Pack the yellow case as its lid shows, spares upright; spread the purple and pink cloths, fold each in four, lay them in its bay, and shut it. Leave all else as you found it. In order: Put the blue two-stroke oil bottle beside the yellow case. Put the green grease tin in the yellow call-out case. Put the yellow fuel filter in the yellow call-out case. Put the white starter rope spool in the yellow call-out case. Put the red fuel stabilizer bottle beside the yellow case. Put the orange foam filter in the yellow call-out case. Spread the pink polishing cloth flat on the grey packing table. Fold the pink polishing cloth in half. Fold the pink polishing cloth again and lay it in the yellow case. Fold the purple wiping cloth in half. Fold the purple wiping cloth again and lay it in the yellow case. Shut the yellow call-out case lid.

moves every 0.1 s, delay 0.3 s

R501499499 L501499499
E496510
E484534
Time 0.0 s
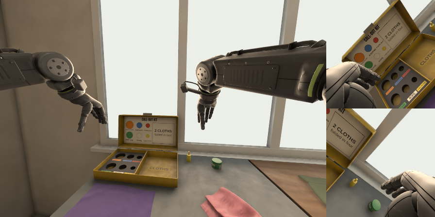C506 R539525352500600500523500597081t513490603i518589604m503590605r489590602l476588586e561503262 L441524342500600500477500403081t513510603i518411604m503410605r489410602l476412586e405508257 E514507

E468568
R501500498 E453601
E442624
E439632
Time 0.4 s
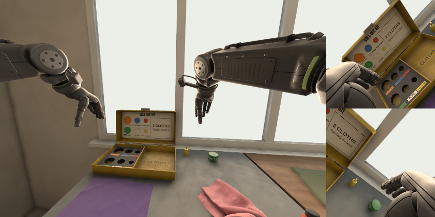C510 R535523353500600500520500598081t513490603i518589604m503590605r489590602l476588586e560502264 L437522340500600500480500402081t513510603i518411604m503410605r489410602l476412586e404507254 E512511

E443623
E454598
E471563
hold
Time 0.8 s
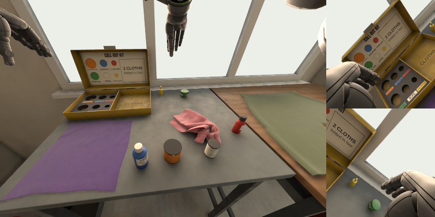C539 R504512360500600500497500600081t513490603i518589604m503590605r489590602l476588586e550490279 L412511325500600500503500400081t513510603i518411604m503410605r489410602l476412586e400495233 E499540

hold
hold
hold
hold
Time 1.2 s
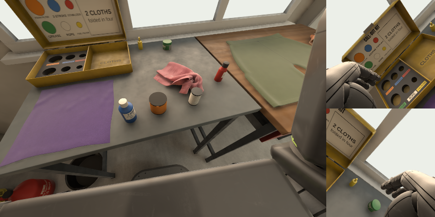C555 R488506363500600500485500599081t513490603i518589604m503590605r489590602l476588586e543485288 L401505317500600500516500401081t513510603i518411604m503410605r489410602l476412586e401490224 E492556

hold
R501499499
R501497499 L501497499
R501493499e499495501 L501493499e500494500
R501488499e500489501 L501488499e500489500
R501483499e500482500 L502483498e499482500
R502478498e500478500 L502478498e499478500
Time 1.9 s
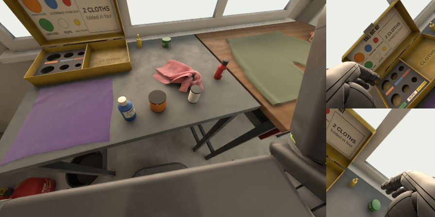C556 R487506363500600500484500599081t513490603i518589604m503590605r489590602l476588586e543485289 L401505316500600500516500401081t513510603i518411604m503410605r489410602l476412586e401490224 E491556

R502473499e499476501 L501473499e500475501
R502468499e497475502 L501468499e502472503
R501467499e496476502 L501467499e502472503
R501470499e497476501 L501469499e501473502
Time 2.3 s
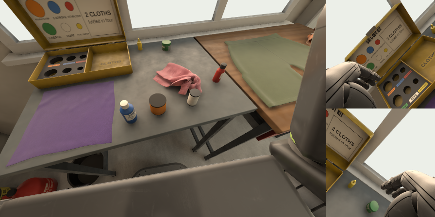C556 R487506363500600500484500599081t513490603i518589604m503590605r489590602l476588586e543484289 L401505316500600500516500401081t513510603i518411604m503410605r489410602l476412586e401490224 E491556

R501473499e499475501 L501472499e500474502
R501474499e500475501 L502473499e500474501
R501475499e500474501 L502474499e500474501
R502474499e500474501 L502473499e500474501
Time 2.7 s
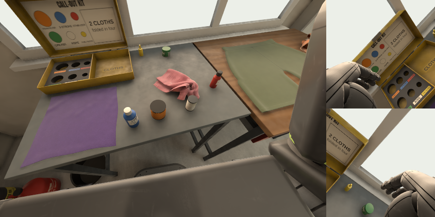C556 R487504363500600500484500599081t513490603i518589604m503590605r489590602l476588586e542485289 L401503316500600500516500401081t513510603i518411604m503410605r489410602l476412586e401489224 E491556

R502472499e499474501 L501472499e500473501
R502471499e499474501 L501471499e500473501
R501472499e499474501 L501473499e500473501
R501473499e499474501 L502473499e500473501
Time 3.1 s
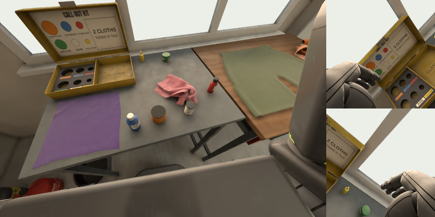C556 R487505363500600500484500599081t513490603i518589604m503590605r489590602l476588586e542485289 L401504316500600500516500401081t513510603i518411604m503410605r489410602l476412586e401489224 E491556

R501474499e500474501 L502474499e500473501
R501473499e500474501 L502472499e500473501
R502472499e499474501 L501472499e500473501
R502472499e499474501 L501471499e500473501
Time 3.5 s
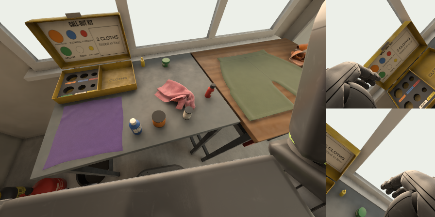C556 R487504363500600500484500599081t513490603i518589604m503590605r489590602l476588586e542485289 L401503316500600500516500401081t513510603i518411604m503410605r489410602l476412586e401489224 E491556

R502472498e499474501 L501472499e500473501
R501473498e499474501 L502473499e500473501
R501474499e500474501 L502474499e500474501
R501474499e499474501 L502473499e500474501
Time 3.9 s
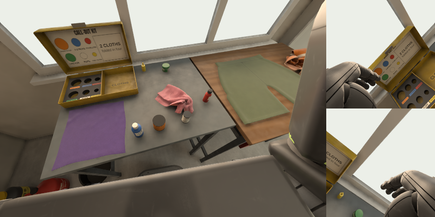C556 R487504363500600500484500599081t513490603i518589604m503590605r489590602l476588586e542485289 L401503316500600500516500401081t513510603i518411604m503410605r489410602l476412586e401489224 E491556

R502474499e499474501 L501473499e500474501
R502473499e499475501 L501473499e500474501
R502472499e499475501 L501473499e500474501
R502473499e499475501 L502473498e500474501
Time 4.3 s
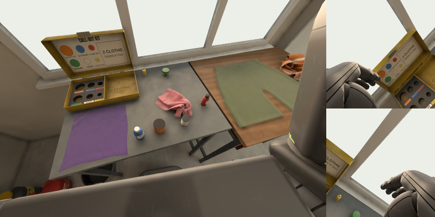C556 R487505363500600500484500599081t513490603i518589604m503590605r489590602l476588586e542485289 L401504316500600500516500401081t513510603i518411604m503410605r489410602l476412586e401489224 E491556

R501476498e500474501 L502475499e499475500
R501480498e502473500 L502479499e498476499
R501484499e502479500 L501484499e498481500
R502490499 L501490498
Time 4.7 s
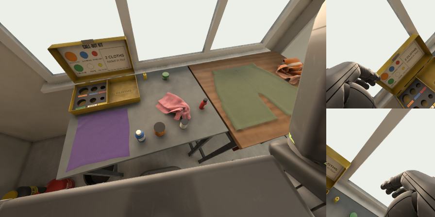C556 R487504363500600500484500599081t513490603i518589604m503590605r489590602l476588586e542485289 L401504316500600500516500401081t513510603i518411604m503410605r489410602l476412586e401489224 E491556

hold
hold
hold
hold
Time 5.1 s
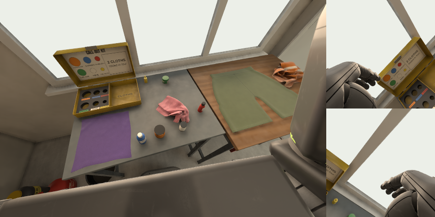C556 R487506363500600500484500599081t513490603i518589604m503590605r489590602l476588586e543485289 L401505316500600500516500401081t513510603i518411604m503410605r489410602l476412586e401490224 E491556

Rr500499500
Ri501500500m501500500r500483501l501493503
Ri502500500r501456489l503469505
Rm502500500r502448464l506449488
Rr502466456l505456464
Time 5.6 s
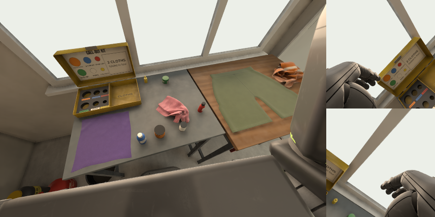C556 R487506363500600500484500599081t513490603i518589604m503590605r489588602l476587586e543484288 L401505316500600500516500401081t513510603i518411604m503410605r489410602l476412586e401490224 E491556

Rr501489468l504480461
Rl500498478
Rr500500496l500500495
R501500499l500500498
